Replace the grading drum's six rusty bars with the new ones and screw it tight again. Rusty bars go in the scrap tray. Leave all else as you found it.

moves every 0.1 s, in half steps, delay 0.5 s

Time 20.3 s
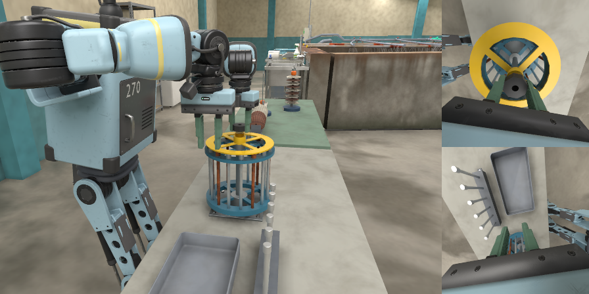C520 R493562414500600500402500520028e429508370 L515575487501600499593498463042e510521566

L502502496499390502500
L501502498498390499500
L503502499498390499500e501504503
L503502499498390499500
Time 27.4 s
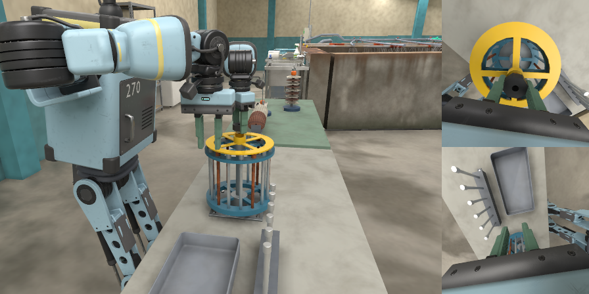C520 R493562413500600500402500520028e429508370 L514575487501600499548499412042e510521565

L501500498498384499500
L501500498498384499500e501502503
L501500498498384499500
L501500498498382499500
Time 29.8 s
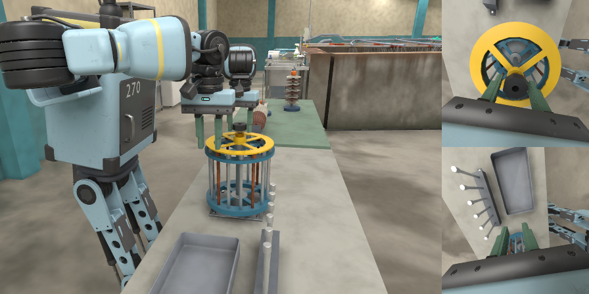C520 R493562413500600500402500520028e429508370 L514575487501600498406501534053e510527565

L502500501500612500500
L500498500500616500500e500490500
L500498500498616499500
L500500500498616499500
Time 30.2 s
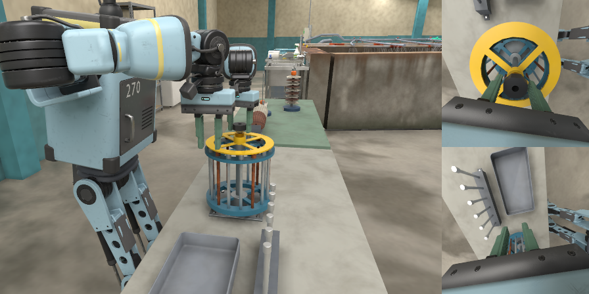C520 R493562413500600500402500520028e429508370 L514575487501600498416501555053e510527565

L500502500500616500500e500492500
L500500500501616498500
L501498498501616498500
L500502500500616500500
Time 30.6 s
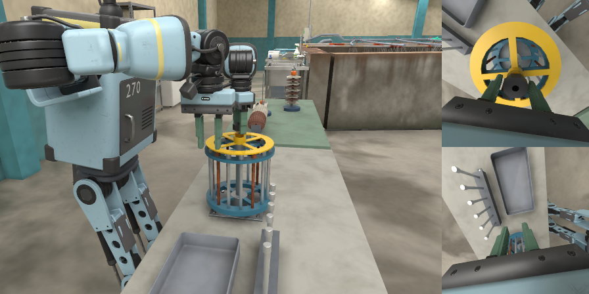C520 R493562413500600500402500520028e429508370 L514574487501600498485502599053e510525565

L500500500500616500500e502492501
L500500500500616500500
L500500500500616500500
L500500500500616500500e500494500
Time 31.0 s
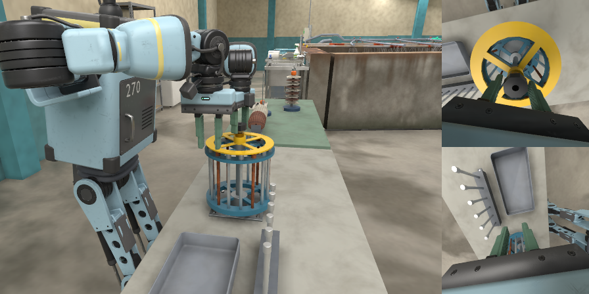C520 R493562413500600500402500520028e429508370 L514575487501600498567501574053e510523566

L500500500498616499500
L500498500498618499500
L500500500501618498500e500494500
L500500500501616498500
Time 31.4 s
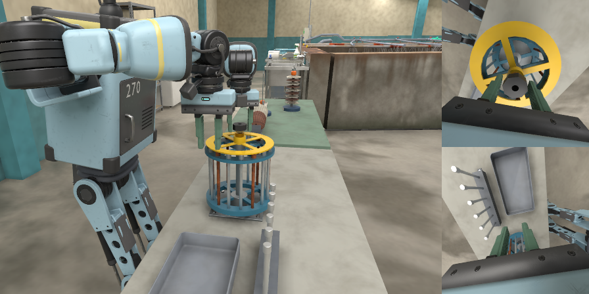C520 R493562413500600500402500520028e429508370 L514575487501600498600499495053e510522565

L500500500500616500500
L502500501500616500500e500494500
L502500501500616500500
L500500500498616499500
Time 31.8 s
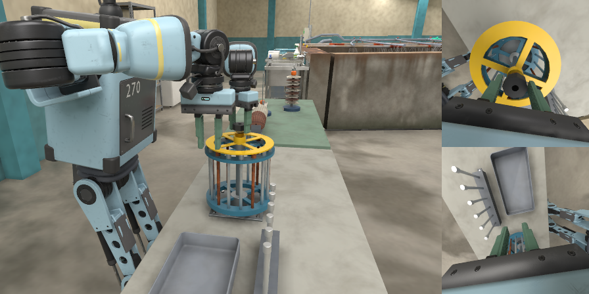C520 R493562413500600500402500520028e429508370 L514575487500600498559498419053e510522566

L498500499498612499500
L500500500501598498500e500492500
L500500500501574498500
L500500500500538500500
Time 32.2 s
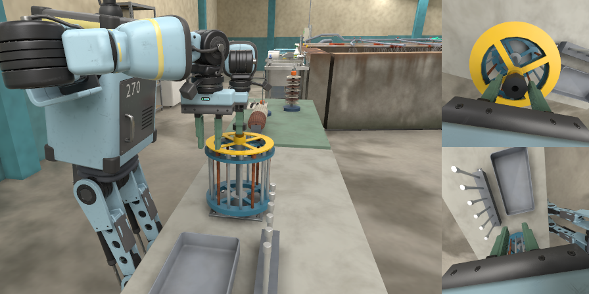C520 R493562413500600500402500520028e429508370 L515575487501600499475499403053e510521565

L500500500
hold
hold
L500500500500500500477
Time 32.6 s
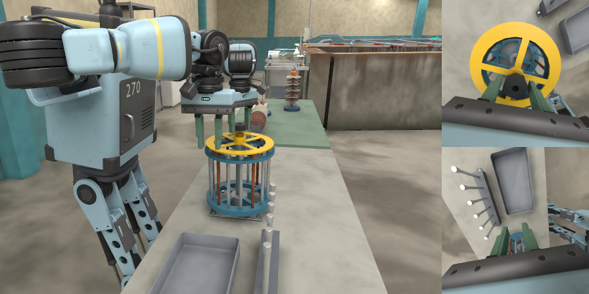C520 R493562413500600500402500520028e429508370 L515575487501600499414500449053e510520566

hold
hold
hold
L500500500500486500500
L500500500500454500500
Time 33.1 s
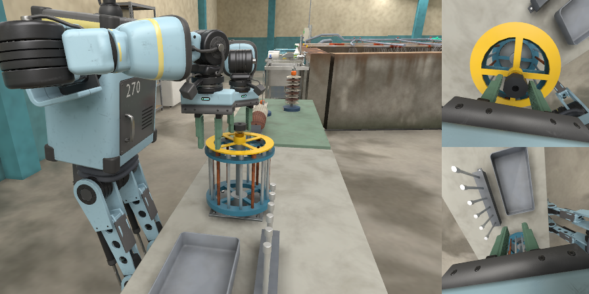C520 R493562413500600500402500520028e429508370 L515575487501600499409500458053e510520565

L500500500500424500500
L500500500500400500500
L500500500500388500500e502498501
L500500500499384502500
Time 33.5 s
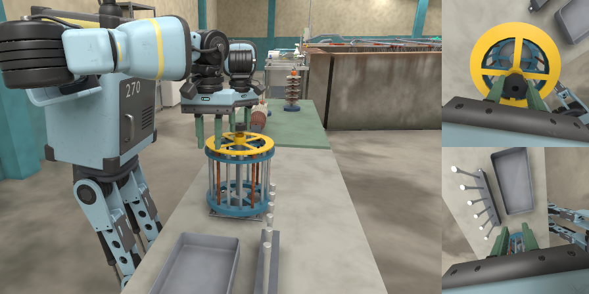C520 R493562413500600500402500520028e429508370 L514575487501600499409500458042e510520565

L500500500499384502500
L500500500499384502500
L498500499499384502500e500500500
L499500497499384502500
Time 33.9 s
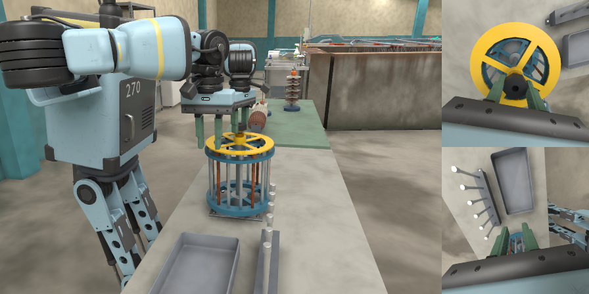C520 R493562413500600500402500520028e429508370 L515575487501600499443500418042e510521565

L499500497499382502500
L501500498498382499500
L501500498498384499500e499502502
L501500498497384501500
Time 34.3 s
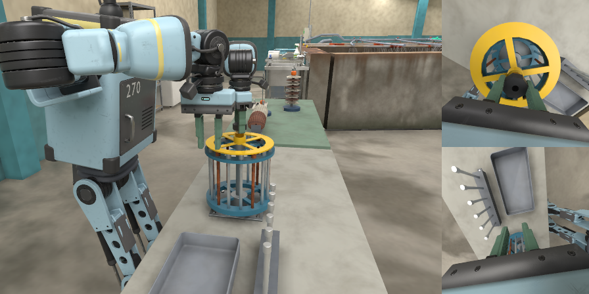C520 R493562413500600500402500520028e429508370 L515575487501600499527499404042e510521565

L501500498498384499500
L501500498500382500500
L501500498498382499500e500502500
L501500498498384499500
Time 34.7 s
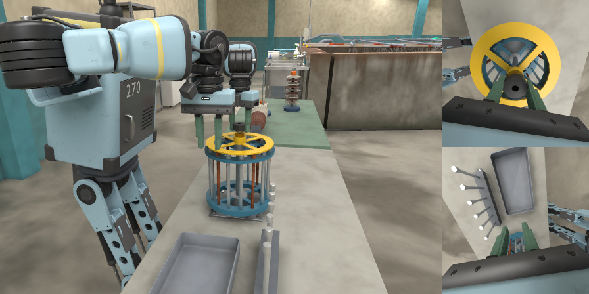C520 R493562413500600500402500520028e429508370 L514574487501600499592499460042e510522565

L501500498500384500500
L501500498500384500500
L501500498498384499500e499502502
L501502498500384500500
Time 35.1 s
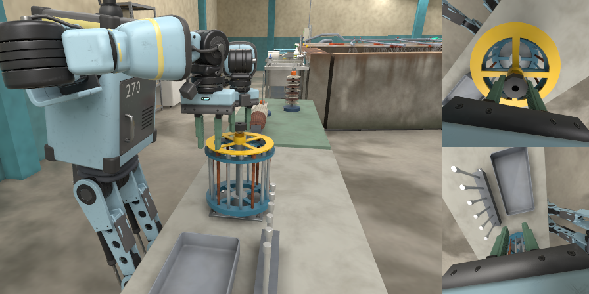C520 R493562413500600500402500520028e429508370 L514574487501600499589500546042e510523565

L501502498500382500500
L503502499500382500500
L502502501500388500500e502504501
L500502500500402500500
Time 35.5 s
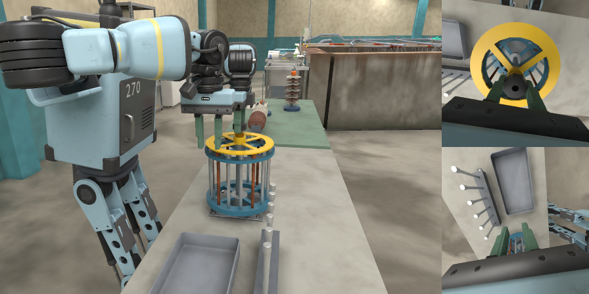C520 R493562413500600500402500520028e429508370 L514574487501600499521501598042e510524565

L500502500500426500500
L500502500500462500500
hold
hold
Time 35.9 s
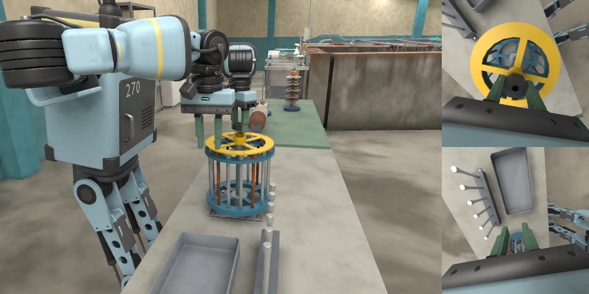C520 R492562413500600500402500520028e429508370 L514574487501600499438502578042e510526565

L500502500500500500511
hold
hold
hold
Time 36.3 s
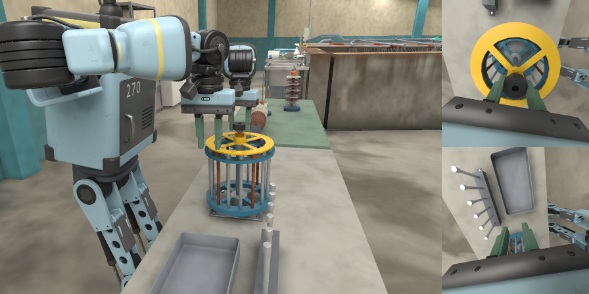C520 R493562413500600500402500520028e429508370 L514574487501600499406501534042e510526565

L500500500500504500500
L500500500500530500500
L500500500500562500500
L500498500500590500500e501490503
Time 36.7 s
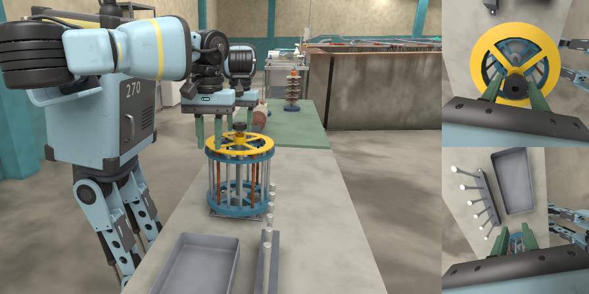C520 R493562413500600500402500520028e429508370 L514574487501600499406501534053e510526565

L500500500500606500500
L500500500500614500500
L500500500500616500500e501492503
L500500500500616500500
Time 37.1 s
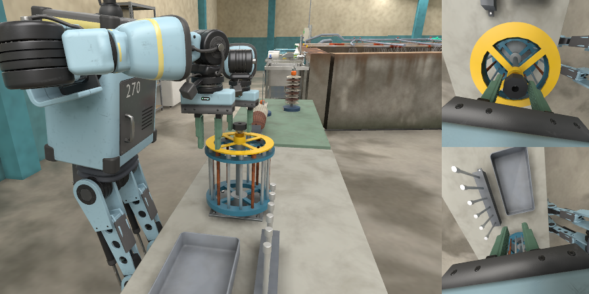C520 R493562413500600500402500520028e429508370 L514574487501600499409501542053e510526565

L500500500500616500500
L500500500500616500500e500492500
L500500500500616500500
L502500501500616500500
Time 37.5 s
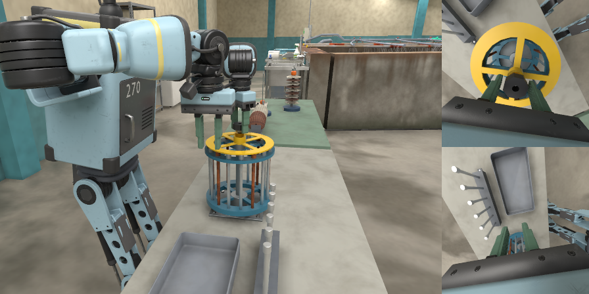C520 R493562413500600500402500520028e429508370 L514574487501600499464502593053e510525565

L500502500500616500500e502494501
L500500500500618500500
L500498500500618500500
L500498500498616499500
